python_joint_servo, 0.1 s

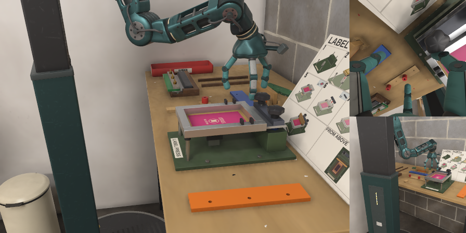R joints 44 12 99 31 -84 132, 410 -239 120, 0 0 -100, -99 -15 0, 112, tips 0 -63 152, 57 33 152, -54 31 152. Torso joints 833. Base. Camera -85 -1005 412, 30 87 -39, 94 -34 -4
arm.servo_j([0.763, 0.210, 1.722, 0.537, -1.474, 2.304])
arm.gripper.move(0.112)
arm.move_thumb(0.000, -0.063, 0.152)
arm.move_index(0.057, 0.033, 0.152)
arm.move_middle(-0.054, 0.031, 0.152)
torso.move(0.833)
base.move(0.000, 0.000, 0.000)

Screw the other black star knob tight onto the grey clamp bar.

arm.servo_j([0.728, 0.271, 1.631, 0.529, -1.435, 2.314])
arm.gripper.move(0.106)
arm.move_thumb(0.000, -0.064, 0.152)
arm.move_index(0.049, 0.028, 0.153)
